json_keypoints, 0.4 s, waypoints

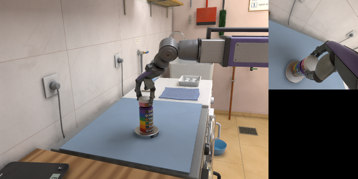R 637 240 1019, -1 0 -100, 98 -19 -1, 48, tips 14 14 123, 24 76 123, 6 79 123, -8 29 64, -17 31 57. Base. Camera 162 930 1307, 58 -76 -28, -80 -60 -4
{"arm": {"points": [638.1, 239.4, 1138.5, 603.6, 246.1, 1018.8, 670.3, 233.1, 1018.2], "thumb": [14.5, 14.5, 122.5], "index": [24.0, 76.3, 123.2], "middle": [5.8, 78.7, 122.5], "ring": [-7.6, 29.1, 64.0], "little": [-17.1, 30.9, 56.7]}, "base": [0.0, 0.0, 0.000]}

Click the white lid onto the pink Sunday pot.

{"arm": {"points": [638.2, 239.6, 1130.5, 611.0, 245.5, 1010.8, 662.9, 233.7, 1010.2], "thumb": [18.7, 57.5, 105.8], "index": [21.0, 49.5, 117.2], "middle": [5.5, 56.5, 115.6], "ring": [-8.0, 28.4, 63.4], "little": [-16.5, 30.9, 57.4]}, "base": [0.4, 1.0, 0.001]}
